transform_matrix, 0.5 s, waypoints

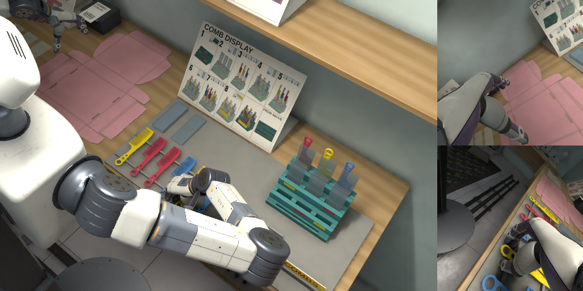R 342 -155 26, -3 0 -100, -13 99 0, 31, tips 15 22 125, 24 68 126, 7 68 125, -10 41 66, -22 39 59. L 468 391 294, 0 0 -100, -100 0 0, 96, tips 15 12 123, 21 -106 124, 4 -106 125, -13 -107 122, -28 -104 102. Camera -146 -618 1272, 48 33 -81, 61 -79 4
right matrix: -0.991 -0.128 -0.032 0.342 -0.128 0.992 -0.003 -0.155 0.033 0.001 -0.999 0.026; gripper: 0.031; thumb: 0.015 0.022 0.125; index: 0.024 0.068 0.126; middle: 0.007 0.068 0.125; ring: -0.010 0.041 0.066; little: -0.022 0.039 0.059
left matrix: 0.001 -1.000 0.000 0.468 -1.000 -0.001 0.000 0.391 0.000 0.000 -1.000 0.294; gripper: 0.096; thumb: 0.015 0.012 0.123; index: 0.021 -0.106 0.124; middle: 0.004 -0.106 0.125; ring: -0.013 -0.107 0.122; little: -0.028 -0.104 0.102

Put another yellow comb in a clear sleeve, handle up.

right matrix: -0.991 -0.127 -0.032 0.342 -0.127 0.992 -0.003 -0.155 0.032 0.001 -0.999 0.026; gripper: 0.006; thumb: 0.015 0.027 0.125; index: 0.024 0.063 0.126; middle: 0.007 0.058 0.125; ring: -0.010 0.041 0.065; little: -0.021 0.039 0.059
